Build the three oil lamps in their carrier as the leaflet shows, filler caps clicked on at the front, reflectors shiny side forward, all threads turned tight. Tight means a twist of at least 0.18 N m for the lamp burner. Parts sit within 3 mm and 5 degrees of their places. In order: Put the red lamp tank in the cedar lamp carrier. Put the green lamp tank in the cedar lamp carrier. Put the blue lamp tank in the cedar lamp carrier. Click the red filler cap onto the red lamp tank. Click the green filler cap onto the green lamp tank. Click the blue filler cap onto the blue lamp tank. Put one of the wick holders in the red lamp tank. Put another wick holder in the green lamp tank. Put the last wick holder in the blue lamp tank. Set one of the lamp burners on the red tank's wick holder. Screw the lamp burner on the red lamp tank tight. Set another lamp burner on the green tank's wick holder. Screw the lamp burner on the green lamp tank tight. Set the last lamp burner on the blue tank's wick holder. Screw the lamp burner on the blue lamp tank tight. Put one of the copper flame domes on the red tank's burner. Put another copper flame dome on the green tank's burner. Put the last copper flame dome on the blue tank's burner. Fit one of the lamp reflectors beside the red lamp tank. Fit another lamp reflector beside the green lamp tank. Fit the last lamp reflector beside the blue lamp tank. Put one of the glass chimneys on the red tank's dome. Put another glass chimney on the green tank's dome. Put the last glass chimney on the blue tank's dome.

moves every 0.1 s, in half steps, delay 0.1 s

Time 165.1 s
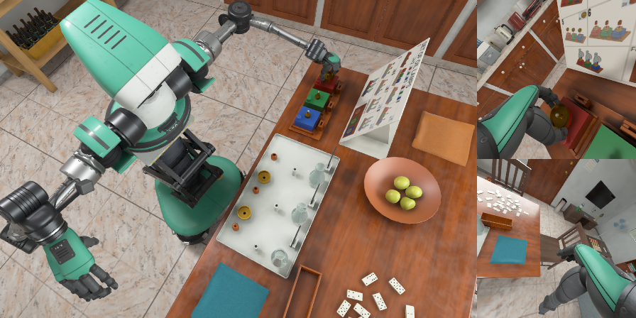C562 R404663274500600500552500415096t515488623i521606624m504606625r487607622l472604602e337680299 L576749482500600500414500449048t514485624i524423625m506422625r490460559l479460553e480688511

L500502500498596501500t502487499r499499499l500499498
L499502498498592501500
L501502497498588501500e500510500
L499502498498586501500r500498499
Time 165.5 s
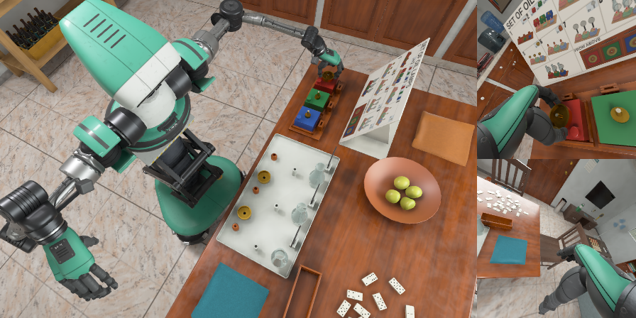C562 R404663274500600500552500415096t515488623i521606624m504606625r487607622l472604602e337680299 L576749482500600501403500523048t514485624i524423625m506422625r490459557l478458551e474689515

L500502500498590501500
L500502500499594503500
L499502498499600503500
L499502498498602501500
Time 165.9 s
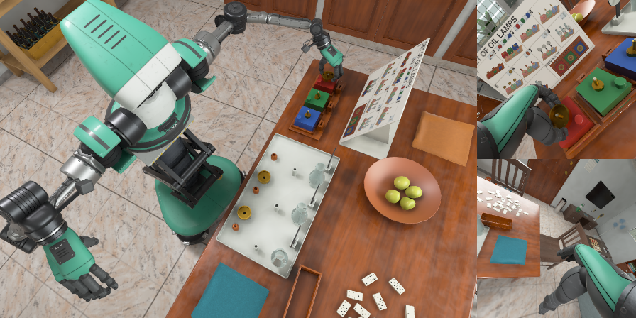C562 R404663274500600500552499415096t515488623i521606624m504606625r487607622l472604602e337680299 L576749482499600500435499576048t515486625i524423625m506423625r490457556l478458551e483690509

L499500498498584501500
L499500498500560500500
L498500497500532500500
hold
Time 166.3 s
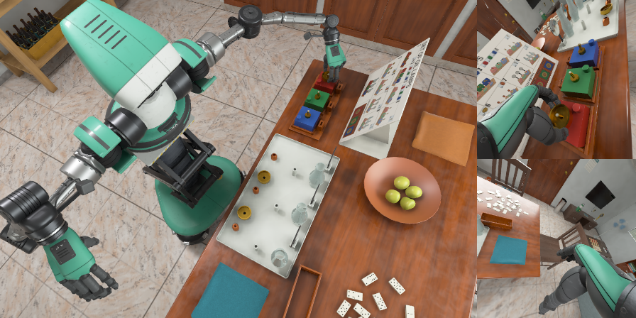C562 R404663274500600500552500415096t515488623i521606624m504606625r487607622l472604602e337680299 L576749482501600500483500598048t515486625i524423625m506423625r490457556l478458551e494688499

hold
L497500499t501488499i499504500m500504500
L497498499501494502500t500496500i500502500m500502500
L499494498501480502500t500501500i500499500m500499500
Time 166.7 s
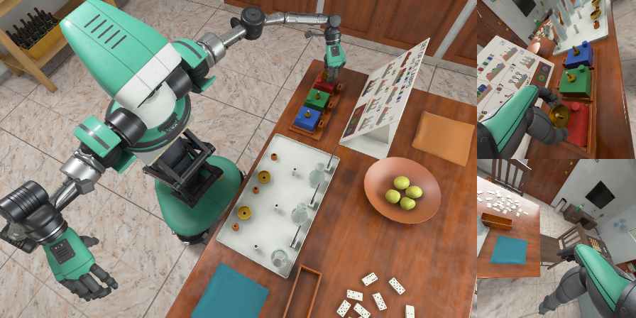C562 R404663274500600500552500415096t515488623i521606624m504606625r487607622l472604602e337680299 L576749482501600499485501599048t515486625i524423625m506423625r490457556l478458551e494688499

L499492498501462502500t500501500
L498492501501434502500t501501500i500498500m500498500
L498494501500408500500t501502500i500497500m500497500e419518560
L498496501502400499500t501504500i500494500m500495500r500501501l500500501
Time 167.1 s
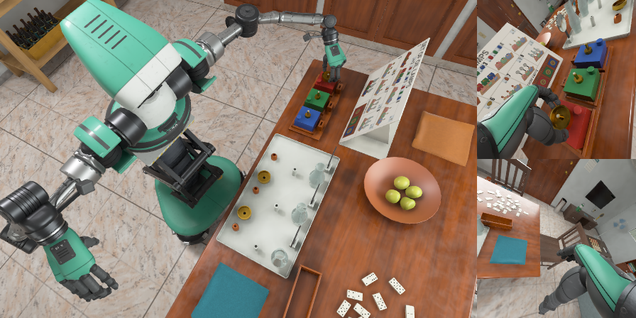C562 R404663274500600500552500415096t515488623i521606624m504606625r487607622l472604602e337680299 L576748482499600500459499591051t515489625i524422625m506422625r490457556l478458551e487689506

L500496500501404497500t500502500r500503503l500502504
L500498500501408497500m500497500r500502506l501503504e459500525
L502498499499410498500r500500505l500501504
L502498499499412498500r500500503l501500502
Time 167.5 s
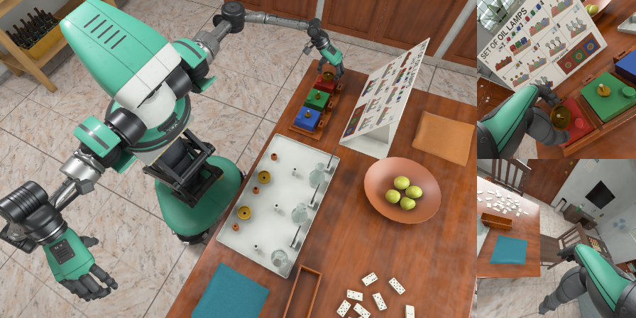C562 R404663274500600500552500415096t515488623i521606624m504606625r487607622l472604602e337680299 L575747482499600500408499538059t515491625i524417625m506417625r490459560l478461554e473690515

L500500500502408499500r500500502l500500502
L501500502502404499500r500500502
L501500502502400499500r500500502l500500502
L501500502503394501500r500500502
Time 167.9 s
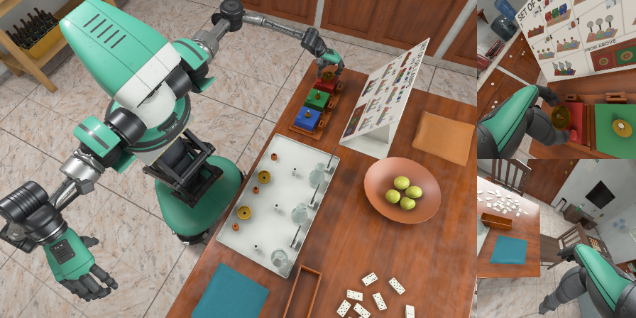C562 R404663274500600500552500415096t515488623i521606624m504606625r487607622l472604602e337680299 L576747482500600499403500474060t515491625i524416625m506416625r490459563l478461557e477688513

L500500500503390501500r500500502l501500502
L498502501503388501500
L498504501501388502500r500501501
L498504501501388502500l500500501
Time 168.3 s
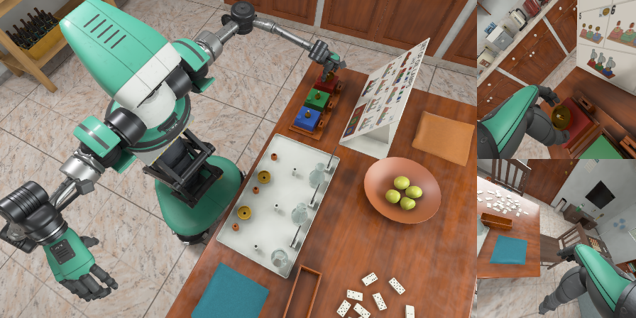C562 R404663274500600500552500415096t515488623i521606624m504606625r487607622l472604602e337680299 L576747482501600499440500420060t515491625i524416625m506416625r490459565l479461559e487687506

L498502501502388503500e575496416
L497502499502390503500
L497500499501410502500
L496508498501438502500
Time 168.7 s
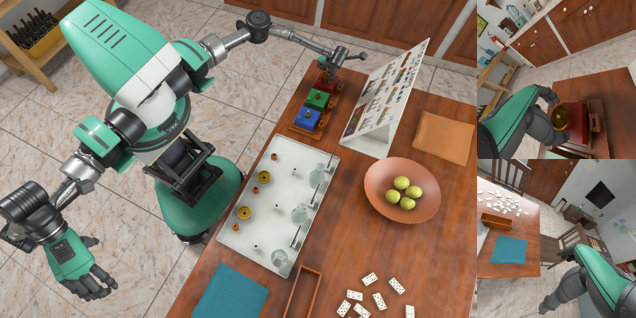C562 R404663274500600500552499415096t515488623i521606624m504606625r487607622l472604602e337680299 L576748483501600500522499402060t515491625i524416625m506416625r490460566l479461560e503688486

L497506499501466502500
hold
hold
Li500502500m500501500
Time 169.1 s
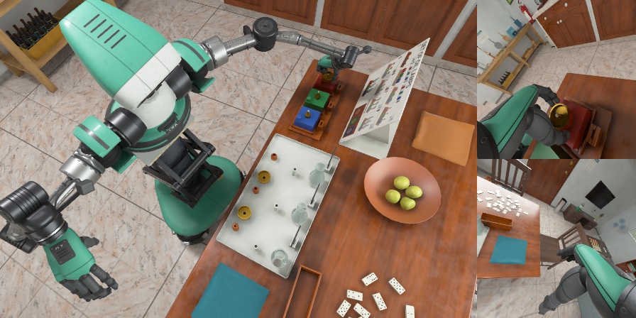C562 R404663274500600500552500415096t515488623i521606624m504606625r487607622l472604602e337680299 L575749482500600500542500409060t515491625i524416625m506416625r490460566l479461560e506688482

L500498500500502500500t500496499i500505500m500505500
Li500505500
L500498500500502500500t500496500i500505500m500505500
L500500500500504500500t499495500i500505500m500505500
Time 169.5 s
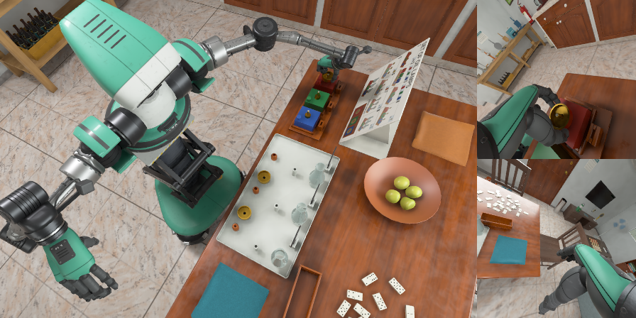C562 R404663274500600500552500415096t515488623i521606624m504606625r487607622l472604602e337680299 L575749482500600500542500409052t516487624i524421625m506421625r490460566l479461560e505688482

L500500500500508500500i499500500m500505500
L500500500500526500500t500498500i499501500m500501500
L500500500500548500500t500493499i499503499m500502499r500500499l500500499
L500500500498576501500t501489499i500507500m500505499r500500497l501500497
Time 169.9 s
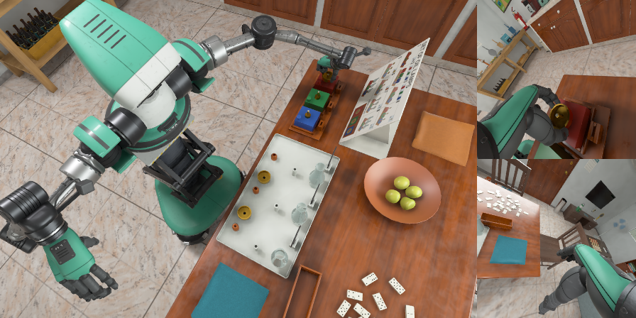C562 R404663274500600500552500415096t515488623i521606624m504606625r487607622l472604602e337680299 L575749482500600500530500405050t515486624i523421625m506422625r490460566l479461560e504688484

L500500500498596501500t500487498i500507499m500506498
L500500500498606501500i500509499m500507498r500500497l501499497
L500502500500606500500t501487498m500507498r500500497l501500498
L500502500500606500500m500507499r500500497l500500498
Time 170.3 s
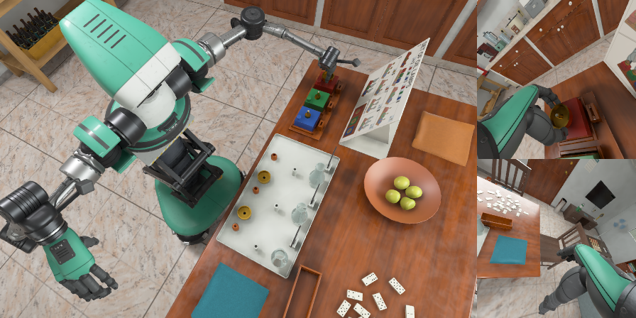C562 R404663274500600500552500415096t515488623i521606624m504606625r487607622l472604602e337680299 L576749483500600500455500411047t515485624i524423625m506423625r490460562l479460556e491688502

Re499500498 L501500497498606501500r500500497l500500498e426506558
L501502497498608501500
L501502497498606501500r500499497l500499498
L499502498498602501500e448504530
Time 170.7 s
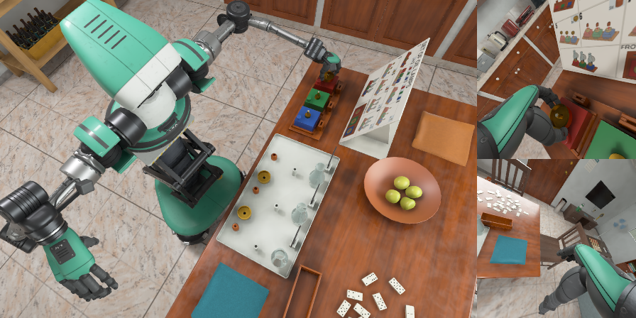C562 R404663274500600500552500415096t515488623i521606624m504606625r487607622l472604602e337680299 L576749482500600501410500457047t515485624i524423625m506423625r490460559l479460554e480688511

L499502498498596501500
L499502498496592500500t502487499r499499499l500499498
L500502500497588502500e500510500
L500502500498586501500
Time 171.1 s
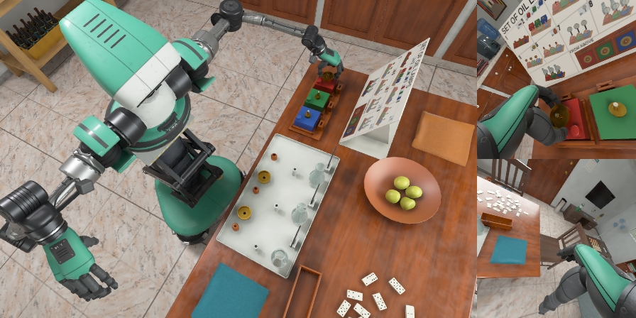C562 R404663274500600500552500415096t515488623i521606624m504606625r487607622l472604602e337680299 L576749482500600500405500530047t515485624i524423625m506423625r490459557l478459551e474689515

L499502498499590503500r500499499
L499502498499594503500
L499504498499600503500
L497502499498602501500
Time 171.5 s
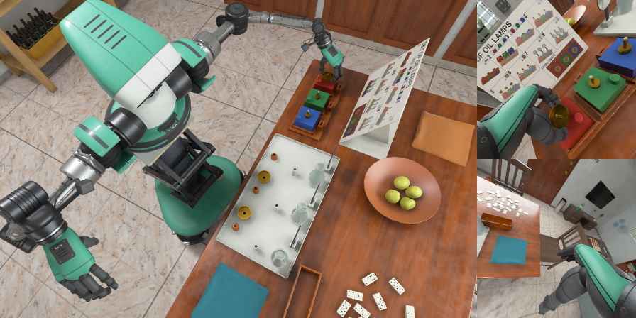C562 R404663274500600500552499415096t515488623i521606624m504606625r487607622l472604602e337680299 L576749482500600500436499576047t515485624i524423625m506423625r490458556l478458551e479690512

L497500499498584501500
L499500498500560500500
L499500498501532502500
hold
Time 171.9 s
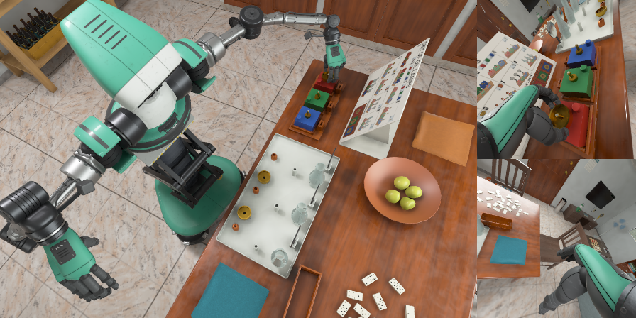C562 R404663274500600500552500415096t515488623i521606624m504606625r487607622l472604602e337680299 L576749482501600500483500599047t516486625i524424625m506424625r490458556l478458551e493688501

hold
hold
L497500499500498500500t500492499i499503499m500503499r500499500
L497498499500494500500t500499500i500501500m500501500r500500499
L498494501500480500500t500501500i500499500m500499500r500501500
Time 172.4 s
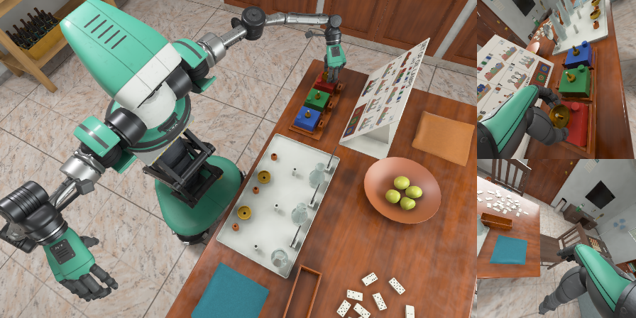C562 R404663274500600500552500415096t515488623i521606624m504606625r487607622l472604602e337680299 L576749482500600500485500599047t515486625i524424625m506424625r490458556l478458551e495688499

L498492501500462500500t501501500i500498500m500498500r500501500
L498492501503432501500t501501500i500497500m500498500
L500494500502408499500t501502500i500497500m500497500r500499500e419518560
L500494500501400497500t500503500i500495500m500494500r500500503l500501501
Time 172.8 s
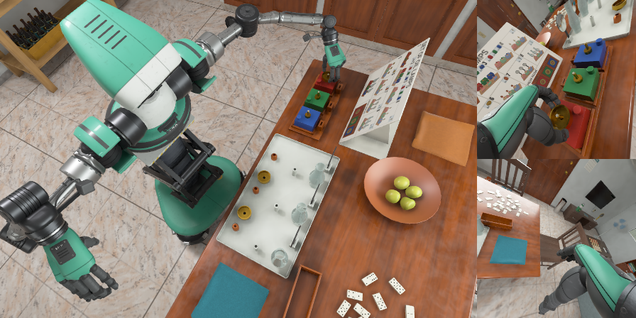C562 R404663274500600500552500415096t515488623i521606624m504606625r487607622l472604602e337680299 L575748482499600501451498587052t516488625i524421625m506421625r490459556l478458551e483690509

L500496500498404497500t500502500r500501503l500502505
L500498500499408498500r500501507l500501504e458502527
L502498499499412498500i499499500m500499500r500501505l501502504
L502498499501412497500l501501504
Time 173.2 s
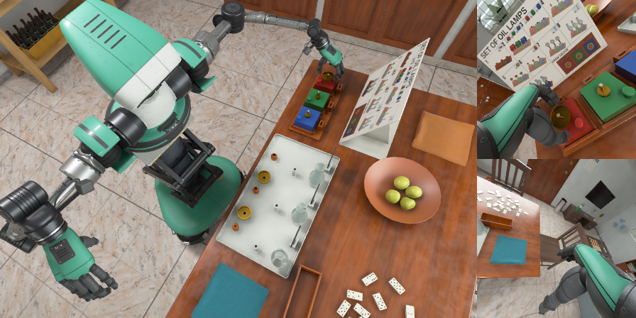C562 R404663274500600500552500415096t515488623i521606624m504606625r487607622l472604602e337680299 L575748482499600500411499545059t515491625i524417625m506416625r490459560l478460555e474690515

L500500500502408499500r500500502l501501504
L500500500502404499500r500500502
L501500502502400499500r500500502
L501500502503394501500
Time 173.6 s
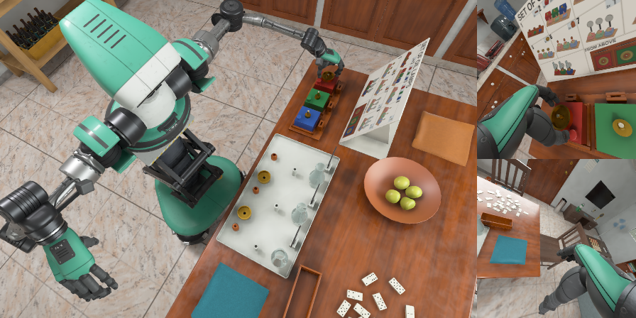C562 R404663274500600500552500415096t515488623i521606624m504606625r487607622l472604602e336679299 L576747482500600499403500474060t516491625i523417625m506416625r490460565l479461559e477688513

L501500502501390502500r500500501
L500500500503388501500
L498504501503388501500
L497504499501388502500
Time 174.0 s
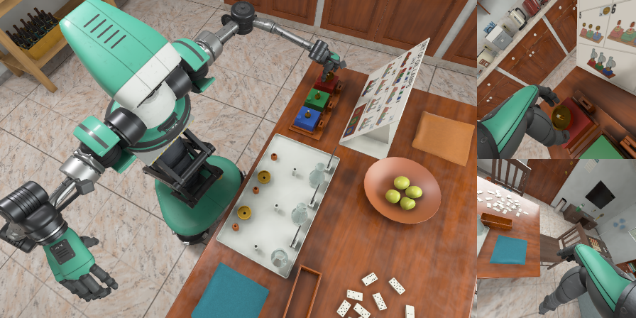C562 R404663274500600500552500415096t515488623i521606624m504606625r487607622l472604602e337679299 L576747482501600499440500420060t516491625i523417625m506416625r490460566l479461559e487687506

L497502499501388502500e574496418
L497502499501390502500
L500500500501410502500
L497506499502438503500
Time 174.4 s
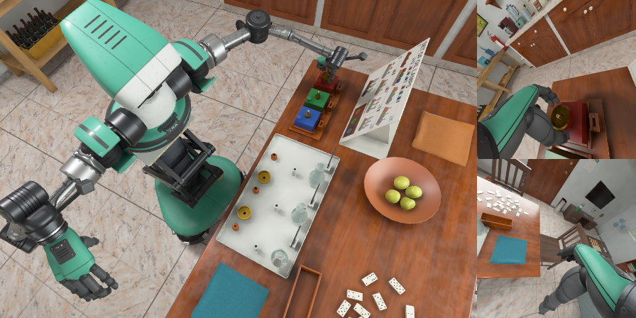C562 R404663274500600500552500415096t515488623i521606624m504606625r487607622l472604602e337680299 L576748483502600500522499403060t516491625i523417625m506416625r490460566l479461559e503687487

L497504499501468502500
hold
L498500501500498500500
hold
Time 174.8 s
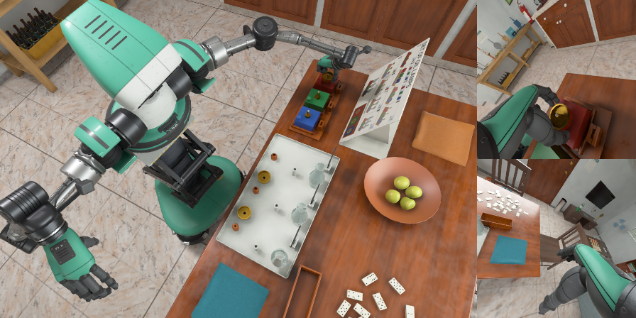C562 R404663274500600500552500415096t515488623i521606624m504606625r487607622l472604602e337680299 L575749482501600500542500409060t516491625i523417625m506416625r490460566l479461559e505688483

Lt499499500i500502500m500502500
Lt499495500i500506500m500505500
hold
Lt500495500i500505500m501505500
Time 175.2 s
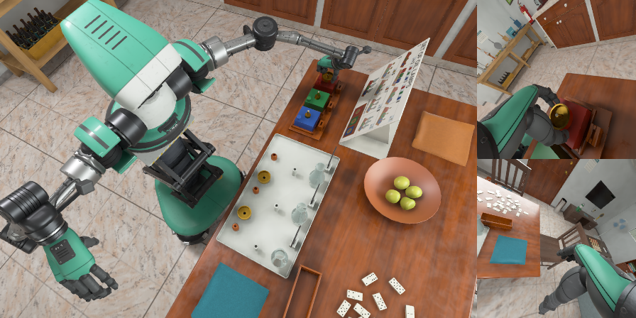C562 R404663274500600500552500415096t515488623i521606624m504606625r487607622l472604602e337680299 L575749482500600500542500409052t515487625i523421625m506420625r490460566l479461559e505688483

L500500500500502500500t500496500i500504500m501505500
Lt500501500i500499500m500505500
L500500500500506500500t500497500i500501500m500501500
L500500500498522501500t501492499i500503500m500502499r500500498l500499499
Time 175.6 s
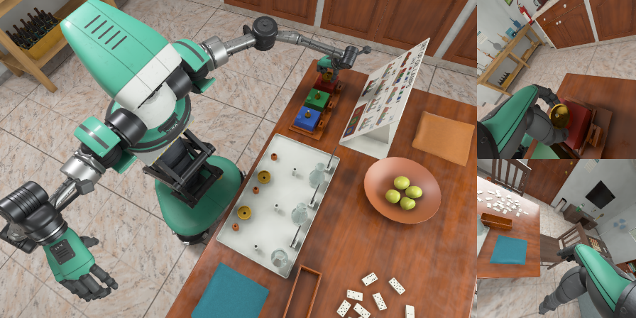C562 R404663274500600500552500415096t515488623i521606624m504606625r487607622l472604602e337680299 L575749483500600500541500409051t515488625i524421625m506422626r490460566l479461559e505688483

L500500500498544501500t501486498i500506499m500505498r500500497l501500497
L500500500500572500500i500507499l501500497
L501500502500596500500t500487498i499508499m500508498r500500497l501500497
L501500502498610501500m500508499r500500497l500500497
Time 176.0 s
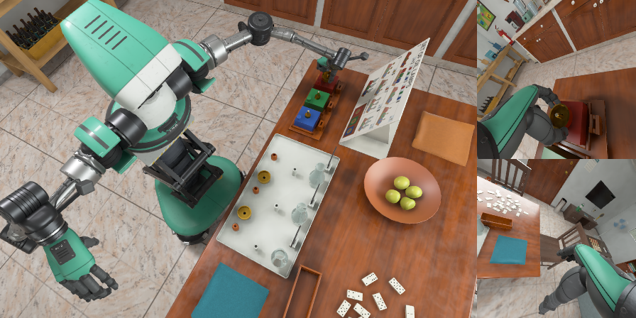C562 R404663274500600500552500415096t515488623i521606624m504606625r487607622l472604602e337680299 L575749482500600500504500400048t515485624i524422625m506422625r490460563l479461557e501688490

L500500500498614501500r500500497
L501500497498614501500m500507499r500500497l500500498
L501500497498614501500
L499500498498614501500r500499497l500499498
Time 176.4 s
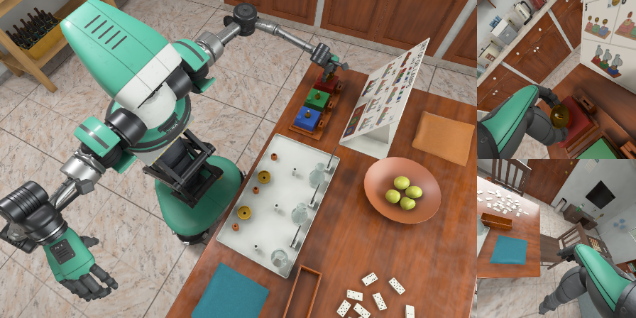C562 R404663274500600500552500415096t515488623i521606624m504606625r487607622l472604602e337680299 L576749482499600500431500428048t515485624i523423625m506423625r491460559l479461554e487688506

L499502498497612499500e437508542
L499502498497604499500
L499502498496592500500r499499499l500499499e471496514
L499502498498586501500
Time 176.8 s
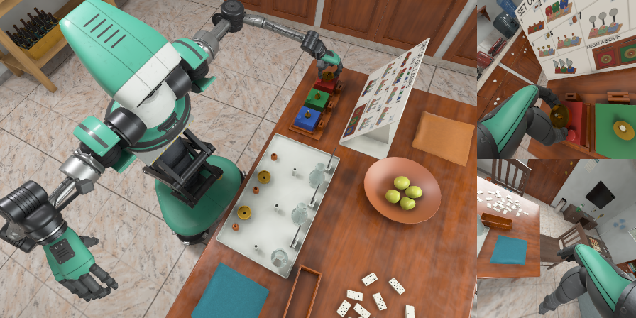C562 R404663274500600500552500415096t515488623i521606624m504606625r487607622l472604602e336679299 L576749482500600500400500503048t514485624i523423625m506422625r490459557l479460552e474689515

L499502498499582503500
L499502498499582503500r500498499l500499499
L500502500497586502500
L500502500498594501500
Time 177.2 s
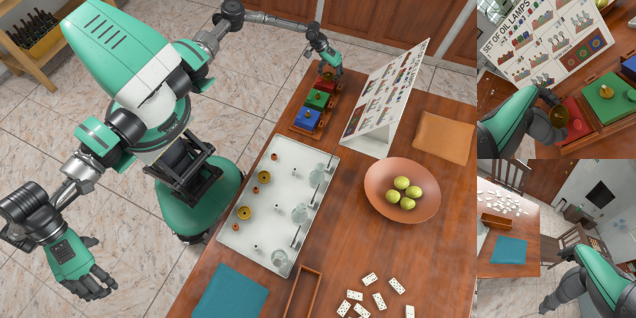C562 R404663274500600500552500415096t515488623i521606624m504606625r487607622l472604602e337680299 L576749482500600500419499558048t514485624i523423625m506423625r490457556l478458551e477689513

L499500498498594501500
L499500498500576500500
L499500498500552500500
L499500498500526500500
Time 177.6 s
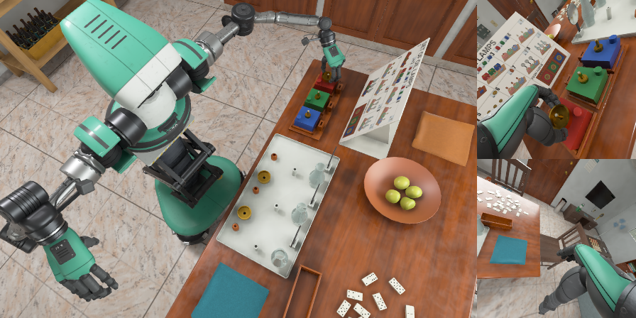C562 R404663274500600500552500415096t515488623i521606624m504606625r487607622l472604602e337680299 L576749482501600500460500591048t514486624i523424625m506423625r490457556l478458550e487689506

hold
hold
L500500500501500502500
hold
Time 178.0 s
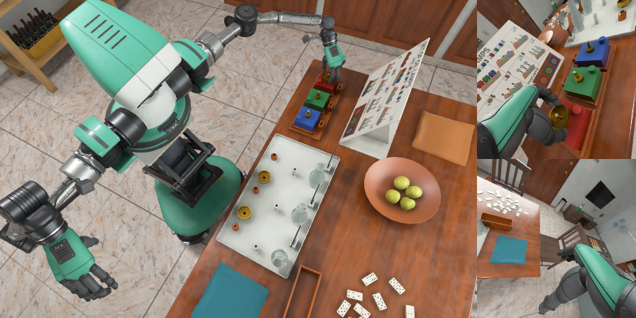C562 R404663274500600500552500415096t515488623i521606624m504606625r487607622l472604602e337680299 L576749482500600500463500593048t514486624i523424625m506423625r490457556l478458550e488688505

hold
L499498498500498500500t501490499i500504500m500504499
L499498498500494500500t500497500i500501500m500501500
L500494500500480500500t500501500i500499500m500499500
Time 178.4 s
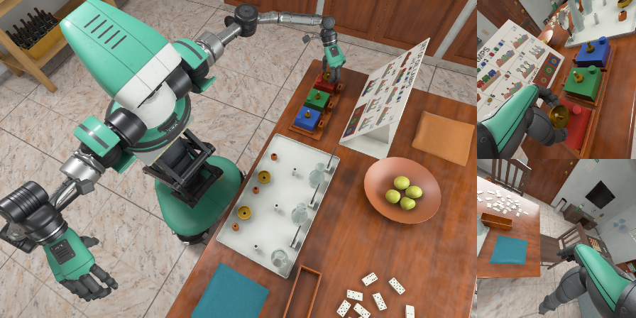C562 R404663274500600500552500415096t515488623i521606624m504606625r487607622l472604602e337680299 L576749482500600500462500593048t514486624i524424625m506423625r490457556l478458550e488688505

L500490500500462500500t500501500i500498500m500499500
L498490501502436499500t501501500i500498500m500498500
L498494501502414499500t501502500i500497500m500497500e439506543
L500496500502408499500t501504500i500495500m500495500r500501502l500501501
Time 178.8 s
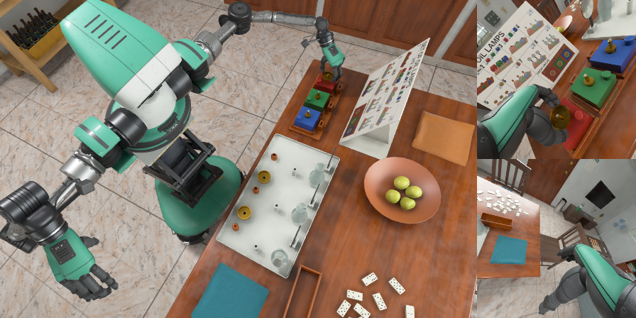C562 R404663274500600500552500415096t515488623i521606624m504606625r487607622l472604602e337680299 L575748482499600501428499569053t514489624i524421625m506420625r490457556l478458550e479689512

L502496499499412498500t500502500m500496500r500502504l500501503
L500498500499414498500i500497500r500503505l501502506e475490513
L500498500499412498500t500499500r500501506
L500498500500408500500l500500502
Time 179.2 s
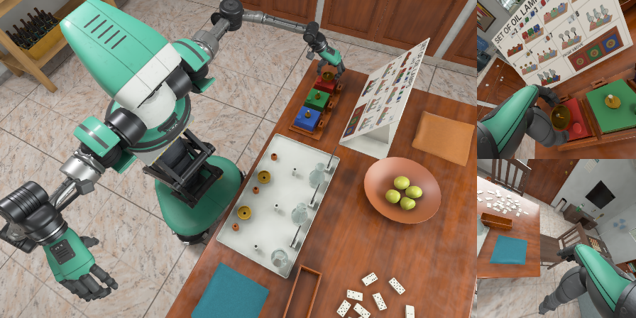C562 R404663274500600500552500415096t515488623i521606624m504606625r487607622l472604602e337680299 L575748482500600500403500522059t515491624i524417625m506417625r490460560l478460555e474688515

L501500502502404499500r500500504l500500502
L501500502502400499500r500500502
L500500500503398501500r500500502
L500500500501396502500l500500502
